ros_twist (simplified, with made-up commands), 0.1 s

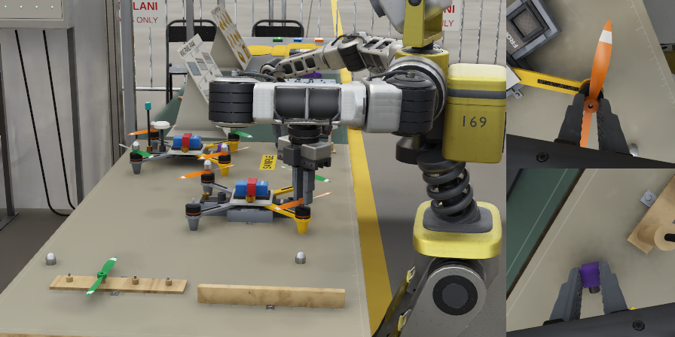R 449 -622 26, -9 -15 -98, -84 55 -1, 21. L 263 37 80, 0 0 -100, -82 57 0, 17. Base. Camera -35 1641 619, 23 -93 -28, -97 -25 0

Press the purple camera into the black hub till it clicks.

right_twist: {linear: {x: 0.000, y: 0.000, z: 0.000}, angular: {x: 0.00, y: 0.00, z: 0.00}}
right_gripper: {position: 0.000}
left_twist: {linear: {x: 0.000, y: 0.001, z: -0.051}, angular: {x: 0.00, y: 0.00, z: 0.00}}
left_gripper: {position: 0.000}
cmd_vel: {linear: {x: 0.000, y: 0.000}, angular: {z: 0.00}}
